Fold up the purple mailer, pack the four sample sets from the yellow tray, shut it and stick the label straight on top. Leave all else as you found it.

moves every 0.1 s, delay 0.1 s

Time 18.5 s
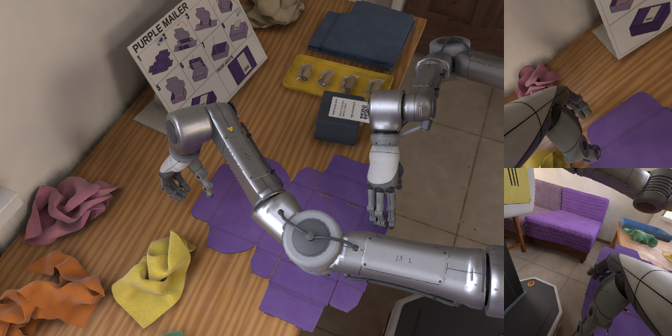C551 R581756432531594485457499410104t509490633i525613635m507612636r489613631e630727529 L465749438538591481582458461059t512487634i525411635m506411635r489411631e526703372

R500507499 L502513500
R500509499 L503517500
R500508499 L503515500501499500500
R501508499501500501500 L502509499
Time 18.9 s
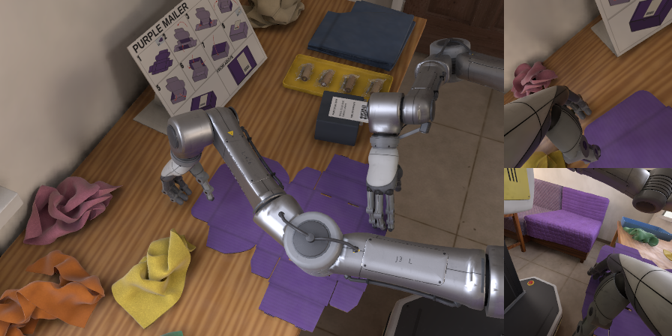C551 R581758432531594485457499410104t509490633i525613635m507612636r489613631e630728529 L465753438538590481582457461059t512487634i525411635m506411635r489411631e527705373

R500508499 L503503498
R500506499 L510499495e497504490
L518499491e495509478
L522499488
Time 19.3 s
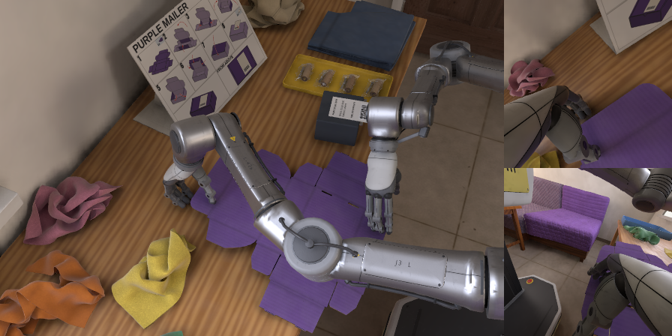C551 R581762432531594485457500410104t509490633i525613635m507612636r489613631e631730528 L467756438538591482582458462059t512487634i525411635m506411635r489411631e526708370

R501498499 L522499488
R501492499r499500500 L515499493
R501485499 L507499497
R498481498501501501500 Li500501500
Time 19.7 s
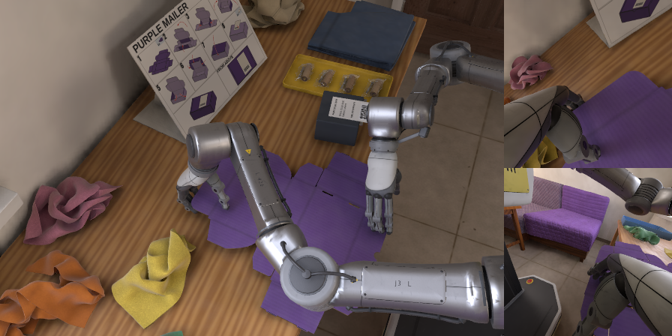C551 R581761432530594485457500410104t509490633i525613635m507612636r489613631e631730528 L474756434538591483582458462060t512487634i525411635m506411635r489411631e525713359

R491480496501501504500
R474481492503500509500
R459482489506500514500
R451482487507500517500
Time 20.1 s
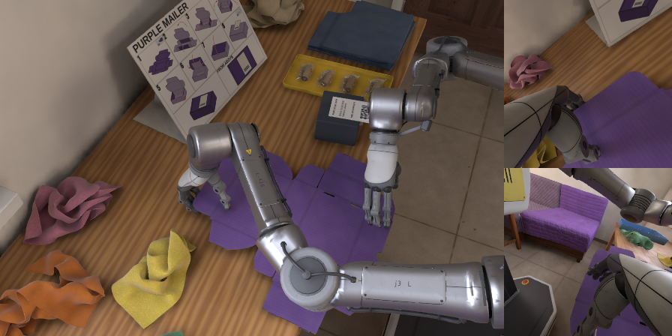C551 R576754431525596487456499410104t509490633i525613635m507612636r488613631e625726527 L474756434538591482582458462059t512487634i525411635m506411635r489411631e525713359

R450483489507500517500
R450487495505500514500
R450490503504500510500
R449494513502501506500
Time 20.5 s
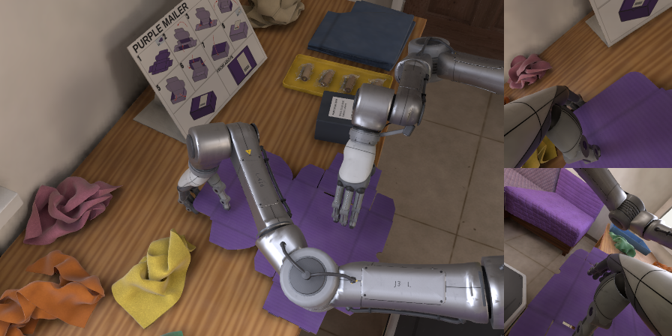C551 R554748428504600496457499410104t509490633i525613635m507612636r488613631e611721521 L474756434538591482582458462059t512487634i525411635m506411635r489411631e525713359

R448497519
R448499524500500502500
R449500524
R449499524
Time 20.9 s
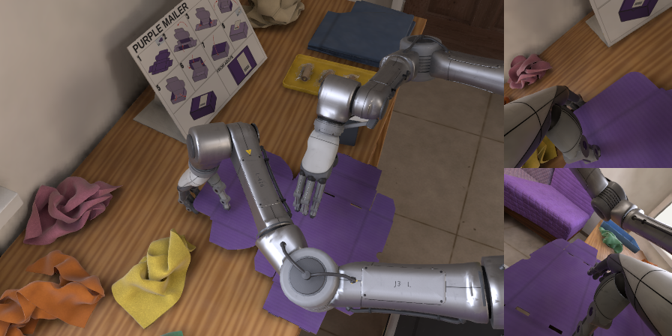C551 R533746435500600498457498410104t509490633i525613635m507612636r488613631e604717517 L474757434538591482582458462059t512487634i525411635m506411635r489411631e525713359

R449500524
R450503524
R454509522
R469521515
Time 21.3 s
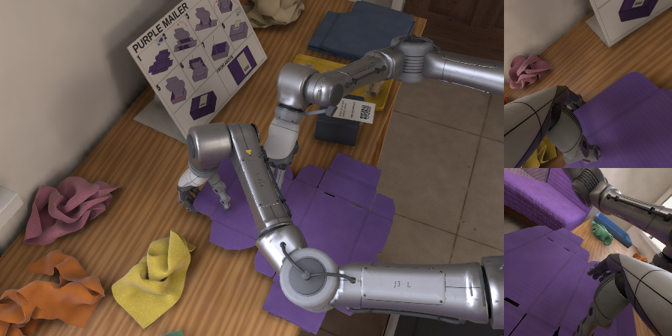C551 R512747445500600498457498410104t509490633i525613635m507612636r488613631e596712510 L474756434538591482582458462059t512487634i525411635m506411635r489411631e525713359

R484532508
R496532503
R500525501
R501520500
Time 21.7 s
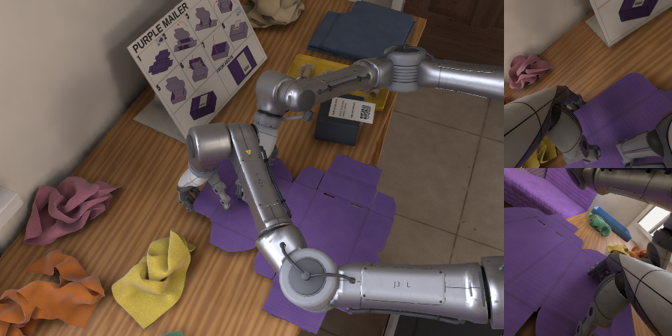C551 R503757449500600498457498410104t509490633i525613635m507613635r488613631e593716505 L474757434538591482582458462060t512487634i525411635m506411635r489411631e525713359

R501519500m499500500 L501497500
R501515501 L503492499
R502513501 L505487498i500504500
Rt500502501m498501501 L507486497
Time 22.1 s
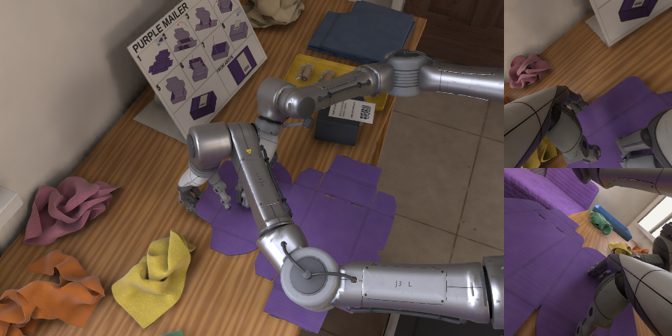C551 R503761449498600497457497410104t509488632i525613635m508612634r488613631e593718504 L475756434539591482582457462061t512487634i525409635m506411635r489410631e525713359

Rm498501502 L509486496i500505500m500501500
Rt500503501 L511487495r500502500
L513488494r500503500
Rt500503501m497501502 L513492494i500505500m500503499
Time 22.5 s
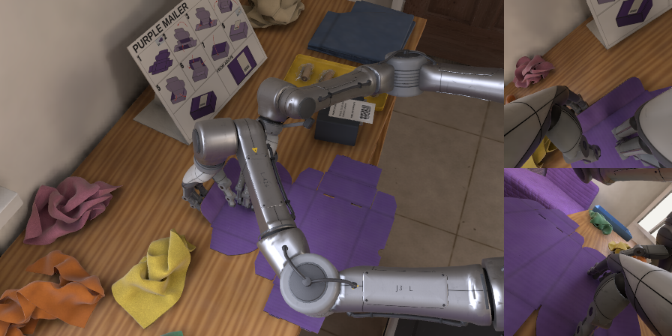C551 R503761449497600498457497410104t509488632i525613635m507612634r488613631e594718504 L478751432538591483582458462061t512487634i525410635m506409636r489409632e524712356

Rt500504501 L513494494i500506500r500503500
L513497494m500504499r500503499
L512499494m500505499
L508500496i500507500
